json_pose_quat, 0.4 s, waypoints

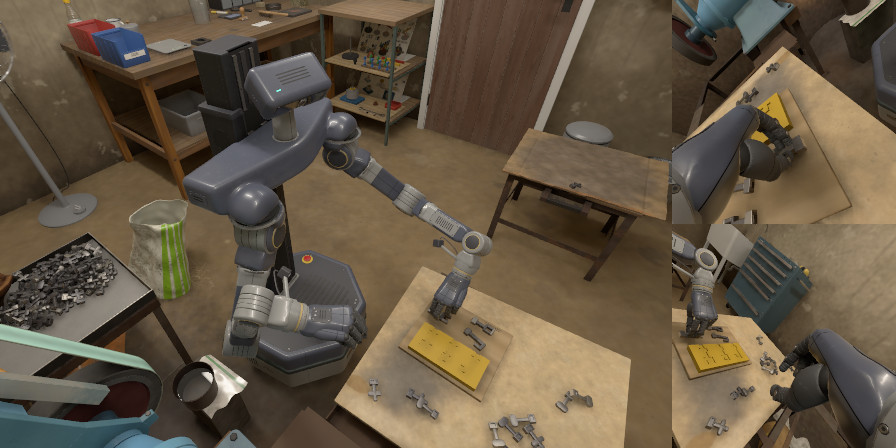R 386 -300 712, 41 22 -88, 79 40 47, 10, tips 15 29 125, 15 65 126, 6 44 74, -10 40 66, -21 39 60. L 519 20 483, -2 -7 -100, 19 98 -7, 5, tips 15 -43 122, 23 -63 126, 7 -63 125, -9 -40 59, -21 -38 54. Base. Camera 562 -681 1424, -36 64 -67, 88 48 -2
{"right": {"position": [0.386, -0.300, 0.712], "rotation": [0.123, 0.508, 0.827, 0.207], "gripper": 0.010, "thumb": [0.015, 0.029, 0.125], "index": [0.015, 0.065, 0.126], "middle": [0.006, 0.044, 0.074], "ring": [-0.010, 0.040, 0.066], "little": [-0.021, 0.039, 0.060]}, "left": {"position": [0.519, 0.020, 0.483], "rotation": [0.009, -0.095, -0.995, 0.034], "gripper": 0.005, "thumb": [0.015, -0.043, 0.122], "index": [0.023, -0.063, 0.126], "middle": [0.007, -0.063, 0.125], "ring": [-0.009, -0.040, 0.059], "little": [-0.021, -0.038, 0.054]}, "base": [0.000, 0.000, 0.000]}

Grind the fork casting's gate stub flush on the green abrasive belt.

{"right": {"index": [0.015, 0.066, 0.125]}, "left": {"position": [0.519, 0.019, 0.471], "rotation": [0.008, -0.094, -0.995, 0.035], "gripper": 0.000, "thumb": [0.017, -0.059, 0.115], "index": [0.022, -0.055, 0.124], "middle": [0.006, -0.053, 0.122]}}
